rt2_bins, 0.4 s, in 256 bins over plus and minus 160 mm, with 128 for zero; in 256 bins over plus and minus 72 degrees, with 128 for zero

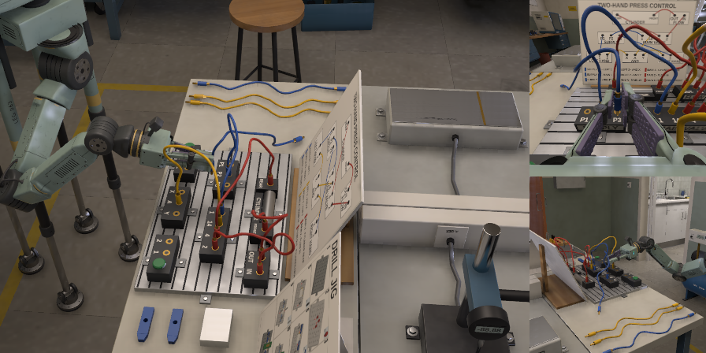R 774 -28 127, 80 55 -24, 57 -82 0, 12. Base. Camera 1672 -865 1199, -48 56 -68, 77 64 -2

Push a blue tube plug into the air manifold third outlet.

0 145 138 113 130 126 127 255 128 128 128
